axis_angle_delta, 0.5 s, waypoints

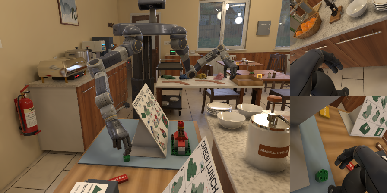R 495 -552 72, 0 0 -100, 100 3 0, 45, tips 15 17 125, 24 77 125, 6 77 126, -10 41 66, -21 39 60. L 371 462 245, 0 0 -100, -97 24 0, 42, tips 15 -18 124, 24 -75 126, 7 -75 125, -10 -40 66, -22 -40 59. Base. Camera 1182 -913 548, -78 56 -29, 59 81 -3

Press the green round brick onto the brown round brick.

right position: 0.0 1.3 -1.9; rotation: -0.06 -0.04 1.00 3.1; gripper: 4.5; thumb: 0.0 0.0 0.0; index: 0.0 0.1 0.0; ring: 0.0 0.0 -0.1; little: 0.0 0.0 0.0
left position: 0.0 0.1 0.0; rotation: 0.69 0.71 0.15 0.3; gripper: 4.2; thumb: -0.1 0.0 0.0; index: 0.0 0.0 0.0; ring: 0.0 0.0 0.0; little: 0.1 0.0 -0.1
base: 0.0 0.0 0.0
